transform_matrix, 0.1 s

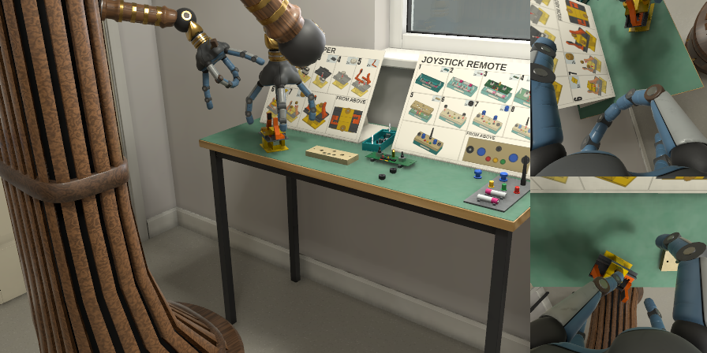R 611 18 95, 0 0 -100, -64 -77 0, 75, tips 0 0 179, 95 1 179, 0 95 179, -94 0 179. L 657 286 147, 26 -56 -79, -91 -43 0, 0, tips 0 8 162, 131 0 169, 0 -8 162, -131 0 169. Base. Camera -637 -1315 629, 61 70 -37, 74 -67 -6
right matrix: 0.766 -0.643 -0.003 0.611 -0.643 -0.766 0.002 0.018 -0.003 0.000 -1.000 0.095; gripper: 0.075; thumb: 0.000 0.000 0.179; index: 0.095 0.001 0.179; middle: 0.000 0.095 0.179; ring: -0.094 0.000 0.179
left matrix: 0.335 -0.905 0.262 0.657 -0.712 -0.425 -0.558 0.286 0.617 0.000 -0.787 0.147; gripper: 0.000; thumb: 0.000 0.008 0.162; index: 0.131 0.000 0.169; middle: 0.000 -0.008 0.162; ring: -0.131 0.000 0.169
base: 0.000 0.000 0.000

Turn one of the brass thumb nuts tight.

right matrix: 0.766 -0.643 -0.003 0.610 -0.643 -0.766 0.002 0.017 -0.003 0.001 -1.000 0.088; middle: 0.000 0.094 0.179; ring: -0.095 0.000 0.178
left matrix: 0.335 -0.905 0.262 0.657 -0.713 -0.425 -0.558 0.286 0.617 0.000 -0.787 0.147; thumb: 0.000 0.007 0.161; index: 0.131 0.000 0.168; middle: 0.000 -0.006 0.161
